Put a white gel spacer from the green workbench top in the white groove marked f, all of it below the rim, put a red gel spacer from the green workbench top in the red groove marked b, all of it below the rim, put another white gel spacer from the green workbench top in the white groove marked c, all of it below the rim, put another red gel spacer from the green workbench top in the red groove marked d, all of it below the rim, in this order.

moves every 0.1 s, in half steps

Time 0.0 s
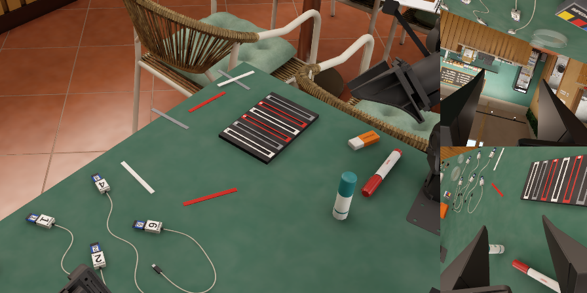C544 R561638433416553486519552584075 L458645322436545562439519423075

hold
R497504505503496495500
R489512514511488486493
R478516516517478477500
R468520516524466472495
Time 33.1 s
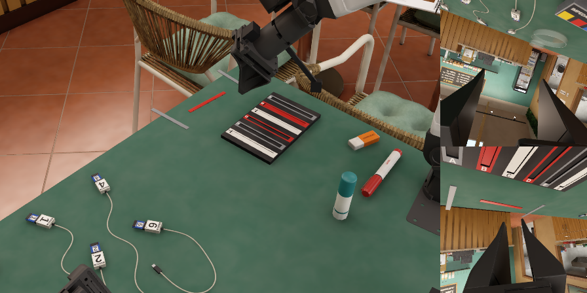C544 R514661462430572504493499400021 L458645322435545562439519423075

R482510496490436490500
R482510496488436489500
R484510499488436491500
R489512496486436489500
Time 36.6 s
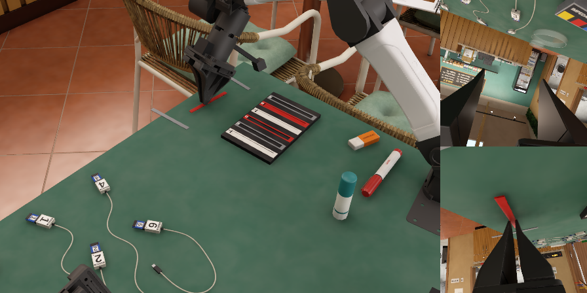C544 R496672465452576456561493421006 L458645322435545562439519423075

hold
hold
hold
R495438495501506506509
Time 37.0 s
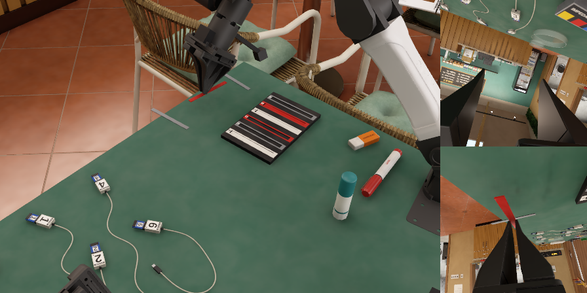C544 R496666466450575457561496421006 L458645322435545562439519423075

R492418500502516509500
R488416508503530513500
R487422514507544518500
R492440511506554520500
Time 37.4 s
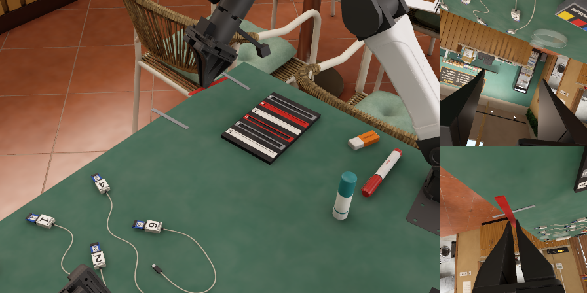C544 R496660465446574461555496416007 L458645322435545562439519423075

R496466507505560517500
R499482506503564517500
R501484506501568516500
R503478505500568518500
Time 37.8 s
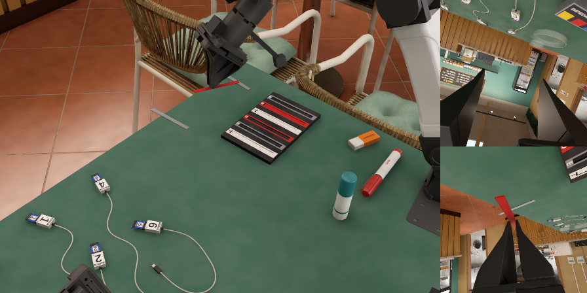C544 R499660463437572472535495407007 L458645322435545562439519423075

R501468504502568521500
R501464504502568521500
R504464503502570521500
R508468502500570520500
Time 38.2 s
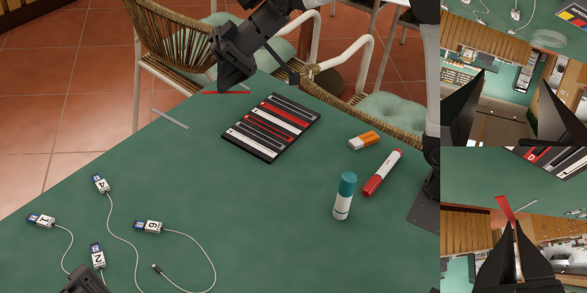C544 R504661460429570489508493401007 L458645322435545562439519423075

R511472498500570518500
R513476499498568518500
R514476501498568518500
R516478501498570518500
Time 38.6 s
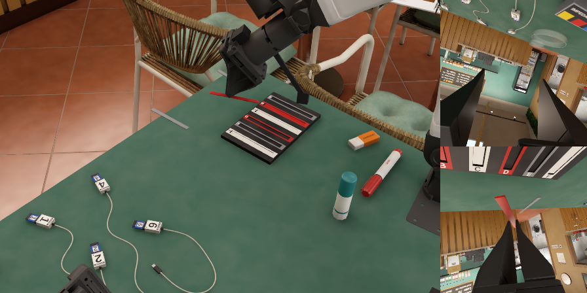C544 R508661457427567510477489403007 L458645322435545562439519423075

R520480502498570518500
R520480500498568518500
R522480501498566518500
R520482500498560518500
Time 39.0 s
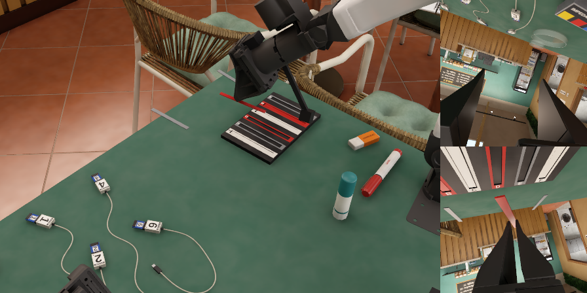C544 R512661455430566528452486413007 L458645322435545562439519423075

R519486498501552516500
R517496495
R516506493
R514512493
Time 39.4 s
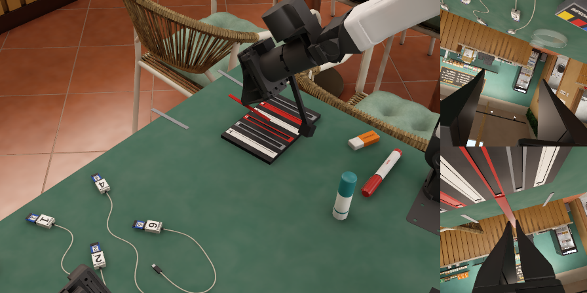C544 R515662453434564538439483423007 L458645322435545562439519423075

R511510494503510507500
R505500497
hold
hold
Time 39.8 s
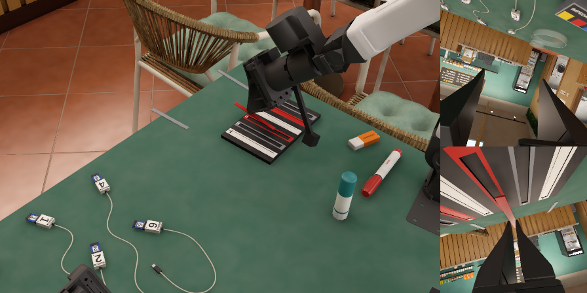C544 R518667452436565540436483425007 L458645322435545562439519423075

R498488502506504511500
R504494499
R511500496507502508500
R515502495509502506500
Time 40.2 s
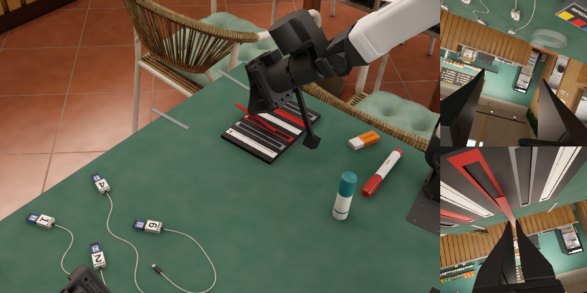C544 R519667452435564541436482426007 L458645322435545562439519423075

R517500497509500504500
R519496498511500504500
R519494498512500502500
R519494498514500503500
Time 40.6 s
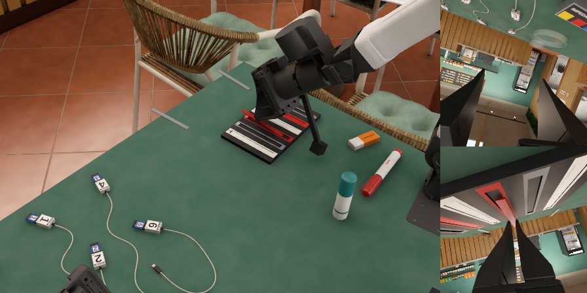C544 R522670450436565541435483426007 L458645322435545562439519423075

R515494499514502501500
R513496499514502501500
R509496498515502499500
R507496497
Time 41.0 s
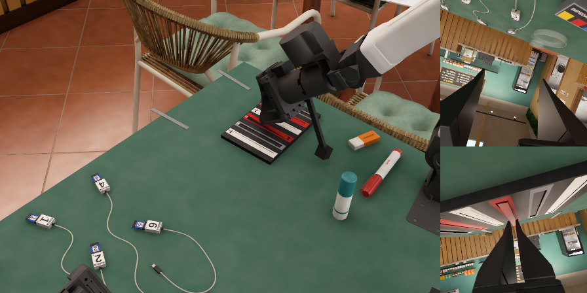C544 R525671449437565543435486425007 L458645322435545562439519423075

R507494495512502500500
R505494495
R505492497510502502500
hold
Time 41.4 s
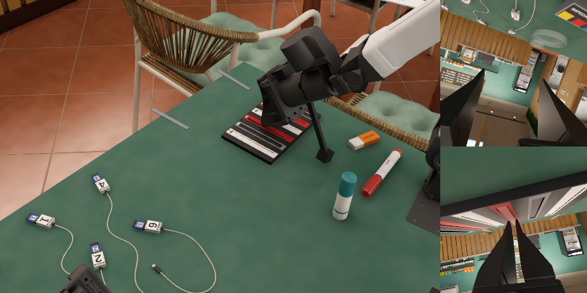C544 R526671448438564545434489425007 L458645322435545562439519423075

hold
R504496499
R502496498506500501510
R502496498505500503506
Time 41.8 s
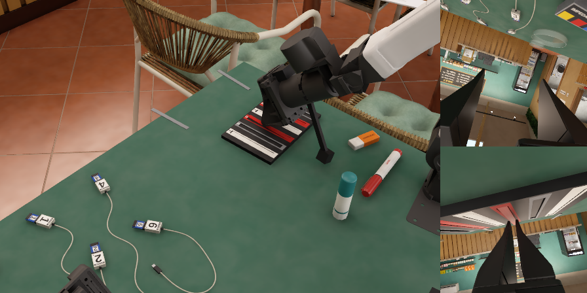C544 R526672448438564546434490426007 L458645322435545562439519423075

R502494498
R502494500505500503500
R502490498504500501500
R512478492500500492500
R528460485495500483516
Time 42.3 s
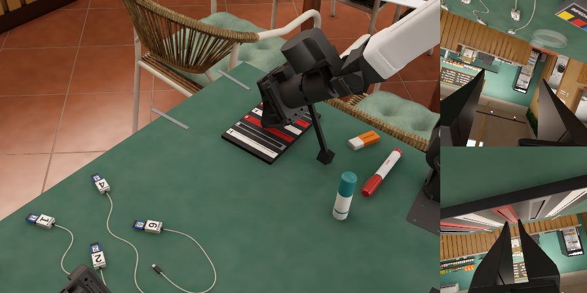C544 R526672448438564546434490426013 L458645322435545562439519423075

R548430473489502475500
R562396468487504473508
R578378457487504473500
R598378449486504470500
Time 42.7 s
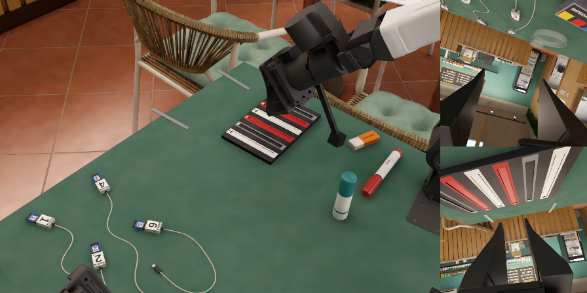C544 R530658446442568545433492426030 L458645322435545562439519423075

R612398442
R616416443489504475500
R602436450493504484500
R582450460498502491500
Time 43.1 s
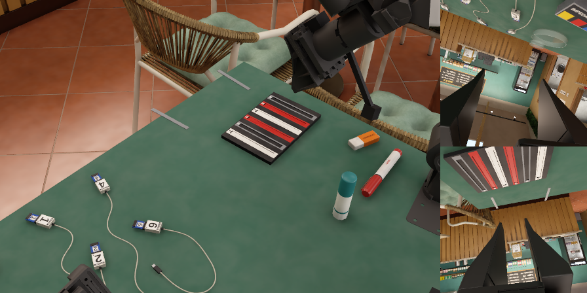C544 R539643440445571543433493426030 L458645322435545562439519423075

R557468473499502496500
hold
R520488492
hold
